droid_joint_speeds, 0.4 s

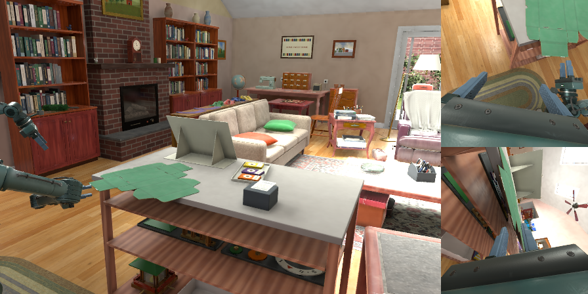R joints 63 16 -107 93 -20 -105 22, 550 -97 7, 93 -36 -4, 4 0 100, 28. L joints 129 49 -124 104 102 -52 21, 541 196 189, 45 -25 -85, -49 -87 0, 110. Torso joints 296. Base. Camera -374 -1344 608, 83 49 -26, 51 -86 2

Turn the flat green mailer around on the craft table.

[-0.05, -0.36, 0.10, -0.44, 0.09, -0.06, -0.04, 0.74, 0.00, 0.00, 0.00, 0.00, -0.01, 0.01, 0.01, 0.00, 0.003, 0.000, 0.000, 0.000]
